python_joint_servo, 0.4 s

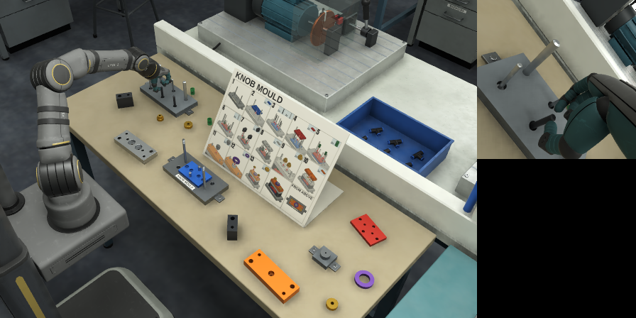R joints -60 39 -47 90 36 28 -8, 566 221 56, 0 0 -100, 99 17 0, 8, tips 14 25 91, 15 54 92, 5 37 63. Torso joints 488. Base. Camera -239 -983 1151, 49 50 -71, 72 -70 0
arm.servo_j([-1.044, 0.676, -0.827, 1.572, 0.632, 0.488, -0.146])
arm.gripper.move(0.008)
arm.move_thumb(0.014, 0.025, 0.091)
arm.move_index(0.015, 0.054, 0.092)
arm.move_middle(0.005, 0.037, 0.063)
torso.move(0.488)
base.move(0.000, 0.000, 0.000)

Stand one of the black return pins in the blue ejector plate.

arm.servo_j([-1.037, 0.681, -0.816, 1.578, 0.638, 0.474, -0.152])
arm.gripper.move(0.004)
arm.move_thumb(0.015, 0.029, 0.091)
arm.move_index(0.015, 0.050, 0.092)
